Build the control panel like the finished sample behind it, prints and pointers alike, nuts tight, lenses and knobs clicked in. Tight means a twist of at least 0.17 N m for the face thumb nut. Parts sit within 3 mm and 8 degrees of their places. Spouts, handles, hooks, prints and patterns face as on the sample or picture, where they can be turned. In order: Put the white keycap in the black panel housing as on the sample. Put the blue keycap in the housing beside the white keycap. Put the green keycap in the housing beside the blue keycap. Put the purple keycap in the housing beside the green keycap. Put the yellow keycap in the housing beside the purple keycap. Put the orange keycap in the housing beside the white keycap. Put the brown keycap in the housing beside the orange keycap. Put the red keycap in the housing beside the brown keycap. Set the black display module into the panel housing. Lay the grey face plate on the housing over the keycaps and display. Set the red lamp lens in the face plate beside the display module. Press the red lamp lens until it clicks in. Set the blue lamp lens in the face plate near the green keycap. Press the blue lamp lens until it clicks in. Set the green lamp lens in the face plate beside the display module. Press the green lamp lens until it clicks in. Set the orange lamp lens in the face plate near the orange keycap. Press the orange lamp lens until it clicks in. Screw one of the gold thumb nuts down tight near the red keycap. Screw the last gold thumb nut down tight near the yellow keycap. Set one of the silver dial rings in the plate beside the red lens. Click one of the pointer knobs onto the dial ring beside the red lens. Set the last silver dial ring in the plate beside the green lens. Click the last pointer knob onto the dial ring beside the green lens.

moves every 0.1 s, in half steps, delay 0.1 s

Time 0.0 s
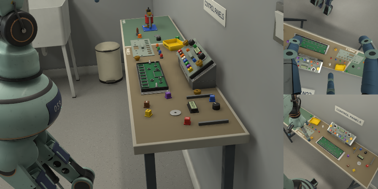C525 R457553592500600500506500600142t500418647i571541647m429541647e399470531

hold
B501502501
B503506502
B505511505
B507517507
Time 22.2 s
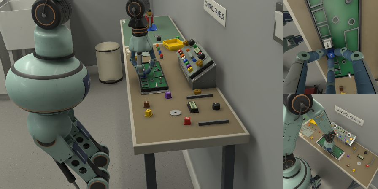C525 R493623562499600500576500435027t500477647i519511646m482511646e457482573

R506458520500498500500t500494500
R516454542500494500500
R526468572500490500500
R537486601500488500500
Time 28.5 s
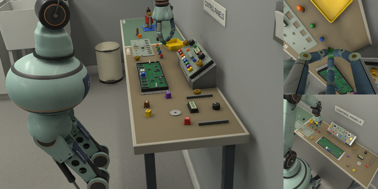C525 R515612618500600501544501410014t500485646i512507646m487508646e460484594

R455502367498570502500
R455500367498570502500
R455500367498570502500
R455500367498570502500
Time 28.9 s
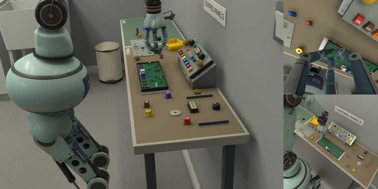C525 R506612590500600501492501400014t500485646i512507646m487508646e453480583

R457502367498570502500
R462508380498562500500
R466518395498554500500
R477532428498538502500
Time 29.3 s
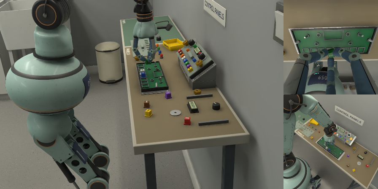C525 R497613563501600501446501416014t500485646i512507646m487508646e450478574

R488540459498522502500
R497532483498508502500t500508496i491494495m509493495
R499520496
R500510500
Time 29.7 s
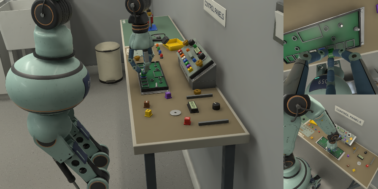C525 R494620555500600500434500425014t500485646i512507646m487508646e455481570

hold
hold
hold
R500502498507500495500
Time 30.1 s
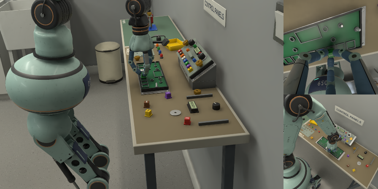C525 R494621555500600500434500425014t500485646i512507646m487508646e456482570

R498506498517498487500
R497510495520498482500
R497510493517500485500
R499506494510500490500
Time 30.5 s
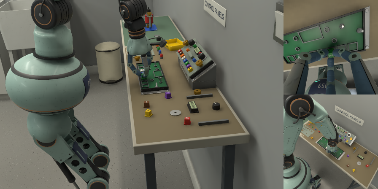C525 R494623554510599513435516426014t500485646i512507646m487508646e456482566

R497502495
R496502497495500503500
R502504502487500514500
R507504507482500517500t500506497i497497498m505496497
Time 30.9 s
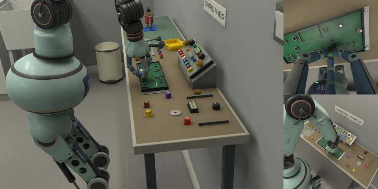C525 R493623554507599510435512425011t500484646i510506645m488506645e456483566

R507506507481500515500t500505498i499498500m503497499
R505504505486500509500t500502500i497499499m504498499
hold
hold
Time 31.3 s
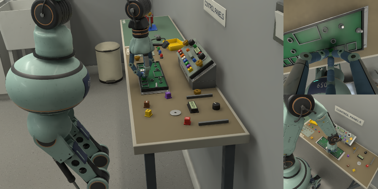C525 R494623555500600500434500425008t500487645i509506645m489507645e458483569

hold
R502500500
R502494500
R502490500i497497498m504496497
R500490500t500503499m505497498
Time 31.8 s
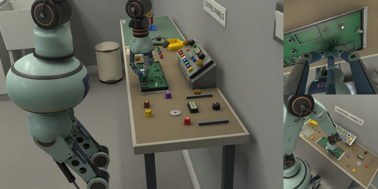C525 R494622555500600500434500425007t500488645i509506644m490506645e457482570

Ri498498499m502499499
Rt500503499i497498499m503499499
Rt500497502i505503503m495503503
hold
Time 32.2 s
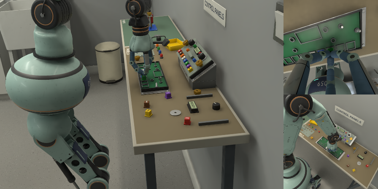C525 R494621555500600500434500425001t500490644i507504643m493504644e456482570

hold
R504490493t500490500i509506501m491506501
R510480482t500481500i517510500m484510500
R525476456i515509500
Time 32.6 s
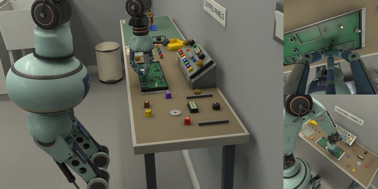C525 R495620554500600500434500425018t500482646i514508646m485508646e455481570

R541480428m490506500
R557488399500498502500
R563500386
R560514392
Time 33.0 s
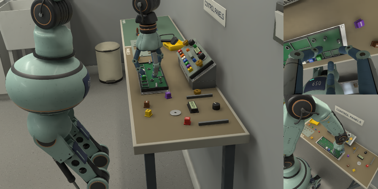C525 R505616537499600501435500424047t500468646i527516646m473516646e460486561

R550524410
R531524445
R515518474
R506508491
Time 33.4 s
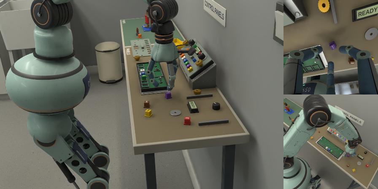C525 R514621520499600501435500424047t500468646i527516646m473516646e467494553

R500504498
hold
hold
R502508500498484500500t500506500i496497500m505497500
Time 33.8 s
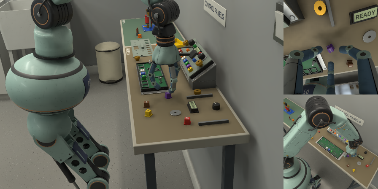C525 R514622520499600500435500424047t500468646i527516646m473516646e467494553

R504518503498470500500t500512500i491494500m510494500
R504524503500464500500t500512500i491494500m510494500
R502524500500468500500t500512500i490495500m510494500
R500520500500480500500t500505500i491495500m504497500
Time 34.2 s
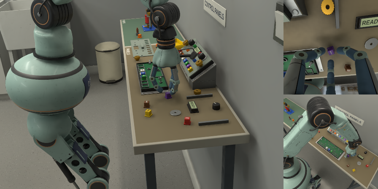C525 R515625520500600500453500412027t500480647i520511646m481511647e470496552

R500512500t500505500i496498500m504497500
Ri496498500m504498500
Rt500503498i498499498m504498498
Rt500505497i493496496m508496496
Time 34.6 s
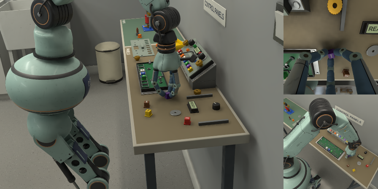C525 R515627520500600500458500409017t500484647i514508647m485509647e470497551

Rt500508496i490494494m511493494
R500496500m510494494
R500490500
R500482500
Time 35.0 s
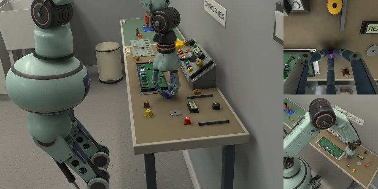C525 R515627520500600500458500409015t500485646i513508645m487508646e470497551

R500478500m509494495
R500480500
R500484500
R500492500
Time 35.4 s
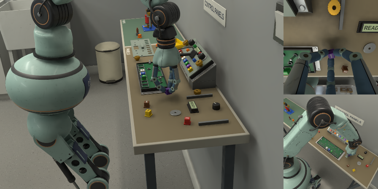C525 R515623520500600500457500409015t500485646i513508645m487508646e468494553

hold
hold
R497490504500494500500
R492480511500486500500
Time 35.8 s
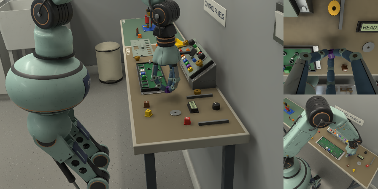C525 R515622520500600500458500409015t500485646i513508645m487508646e467494553

R480464527500468500500
R470454541500446500500
R458464557500424500500
R452484568502412500500
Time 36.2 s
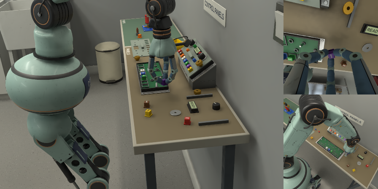C525 R510614527500600499488499401015t500485646i513508645m487508646e460486560

R449502572502408502500i492495496m508493495
R450516570500408502500
R455530561500420500500
R464538548502434500500
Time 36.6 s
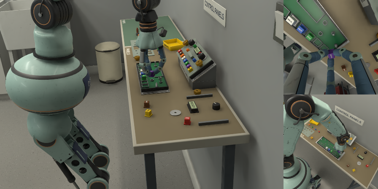C525 R499615542500600499553499415015t500485646i513507645m486508646e455482567

R478532530502458502500
R489520514500480500500
R495510505500492500500
hold
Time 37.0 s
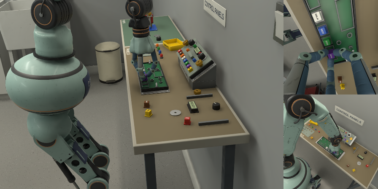C525 R494621548500600500574500433015t500485646i513507645m486508646e457483567

hold
R502500500502500502500
R502504498510498510500
R504508499517496520500
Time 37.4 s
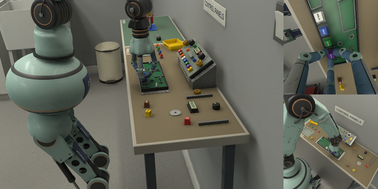C525 R494622548498600501575502434015t500485646i513507645m486508646e458484566

R505510497517498520500
R505508497512500513500
R505506497507500505500
R505502497502500500500
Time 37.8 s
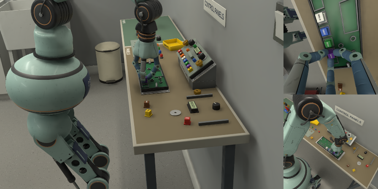C525 R495623548487598512574518436015t500485646i513507645m486508646e463488562

R500504500491500492500
R497504504485500483500
R495504505483500480500
R493504505487500485500t500509496i494496497
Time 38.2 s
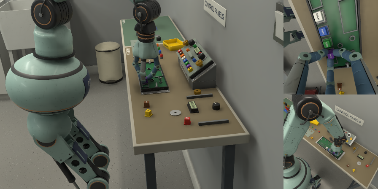C525 R495624548494600505575508435015t500484646i513507645m486507646e460485565

R495502503492500490500
hold
hold
hold
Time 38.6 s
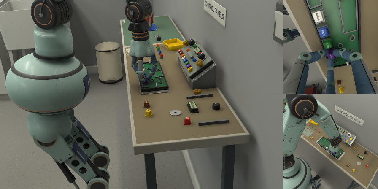C525 R494624548501600500576500435015t500485646i513507645m486507646e459484566

R500496500
R500492500
R500490500i494494497
R500490500
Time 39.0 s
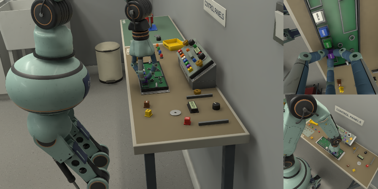C525 R494623548500600500576500435015t500485646i513508645m486507646e458483567

hold
hold
hold
R500502498505498507500
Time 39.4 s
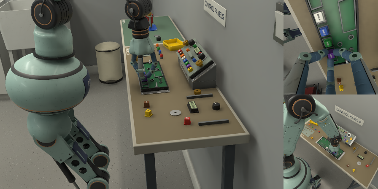C525 R494622548500600500576500435015t500485646i514507646m486507646e457483567

R502504498513498517500
R505506497518498520500t500510495m508494496
R505508497515498517500
R503506496508500510500
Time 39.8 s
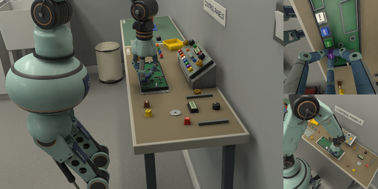C525 R495623548489599509576514436015t500485646i514507646m486508646e462487563

R503504496
R502502498497500495500
R500504502489500486500
R495504505483500480500
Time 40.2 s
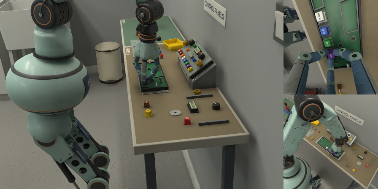C525 R495624547489599510576515436015t500485646i513507646m486507646e462487563

R495504505485500483500
R497502504490500488500
R500500502
hold
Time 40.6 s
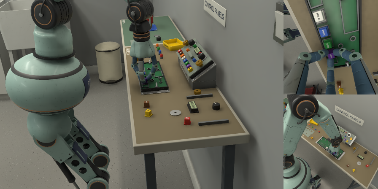C525 R494624548500600501576500436015t500485646i513507646m486508646e459484566

hold
Rt500505498i497497498m504497498
R500502500t500499500i500499500m501500500
Rt500498500i502501500m498501500
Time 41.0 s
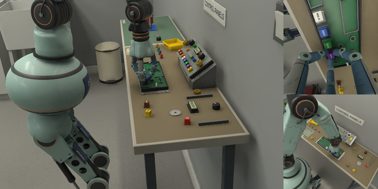C525 R494624548500600501576500436016t500484646i514508646m486508646e459484566

R500498500t500496500i504502500m496502500
R499490494t500490500i510506500m491506500
R499482484t500485500i513508500m488507500
R502464460t500489500
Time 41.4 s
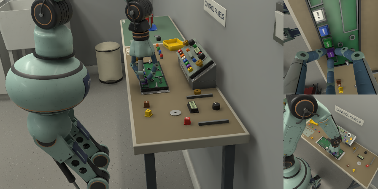C525 R494622546500600501577500436034t500474646i522512646m478512646e458484566

R503452433i506504500
R504462407
R503480391498500502500
R505492383
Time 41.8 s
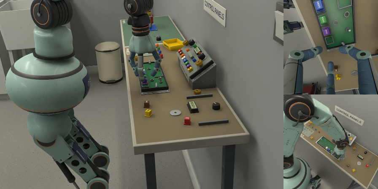C525 R495615528500600501576500436047t500469646i528516646m472516646e454483560

R505498383
R505504381
R504510387
R503522403
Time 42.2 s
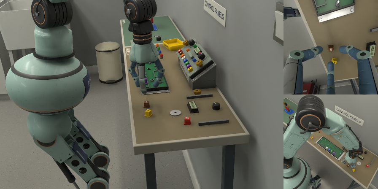C525 R496615502500600501577501436047t500469646i528516646m472516646e457489546

R501532421
R502530449498502500500
R503520474
R502508492
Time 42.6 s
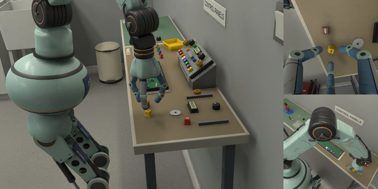C525 R497621490500600500576501435047t500469646i528516646m472516646e460496538

hold
hold
R500510500500472500500t500505500i496497500m504498500
R500520498500446500500t500511500i491494500m510495500
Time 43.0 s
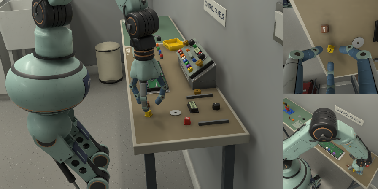C525 R497622490500600500581500442046t500470646i527516646m473515646e460497537

R502526498500438500500t500511500i491494500
R502526498500440500500t500511500i490495500m510494500
R500518500500462500500t500502500i495498500m505497500
R500510500t500504499i495498498m505497498
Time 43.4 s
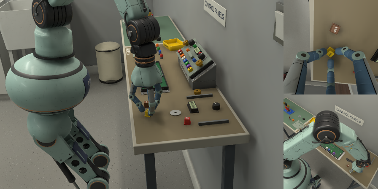C525 R497627490500600500597500477021t500482646i517510646m484510646e462499535

Rt500504500i497498500m503498500
R500502500i497498500m503498500
Rt500499500m498501501
Rt500501499i499499499m501499499
R500496500t500504498i495497497m506497497
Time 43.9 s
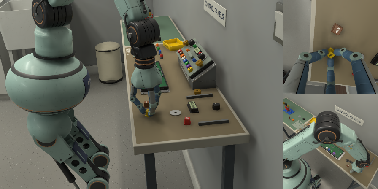C525 R497628490500600500598500478018t500483646i514508646m485509647e462500535

R500490500t500507497i494496496m508496496
R500482500t500506498i494497497m507496497
R500478500
R500480500
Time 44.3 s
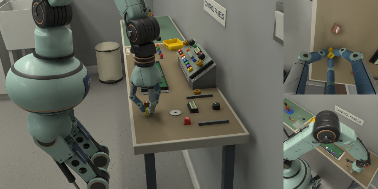C525 R497625490500600500598500478015t500485646i514508645m486508646e461498536

R500484500
hold
hold
hold
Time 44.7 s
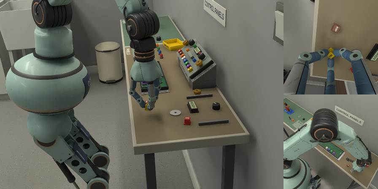C525 R497622490500600500598500478015t500485646i513508645m486508646e460497537

R499490504500504500500i494497497m508495496
R498480508500512500500t500505497i493496497
R500474522500532500500t500506497
R499476536500552500500
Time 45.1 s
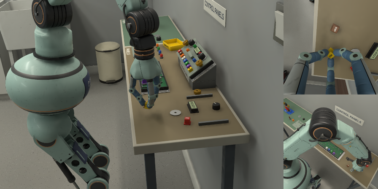C525 R497619491500600500596500471015t500485646i513508645m486508646e459494540

R499484549500572500500i492496496m509495495
R499494557500584500500t500507497i491496496m510494495
R498500561502592500500
R498500563502594500500
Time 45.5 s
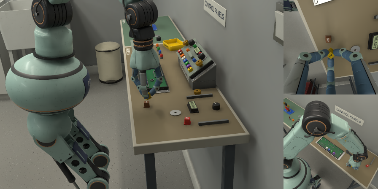C525 R497617502500600500566500425014t500486646i513508645m486508646e458490547

R498500561500592500500
R498500561500592500500
R498500563500592498500
R498500563500594498500
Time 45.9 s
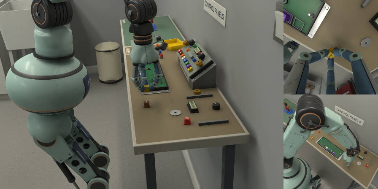C525 R496617515499600500502500400014t500486646i513508645m486508646e456486554

R498500563502596500500
R498500563502594500500
R498500561500592500500
R499502559500590500500
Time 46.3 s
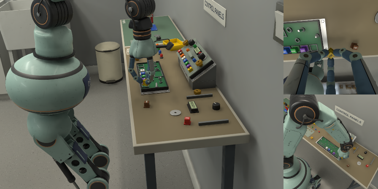C525 R496617529500600500437500422014t500486646i513508645m486508646e455483561

R498512551502578498500
R498522540502562498500
R499524526500540500500
R500518512500520500500
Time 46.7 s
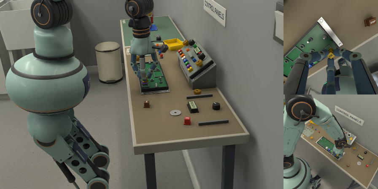C525 R495620539500600500406500465014t500486646i513508645m486508646e457483564

R501508504502508500500
R500502502
R500500500500500500500
hold
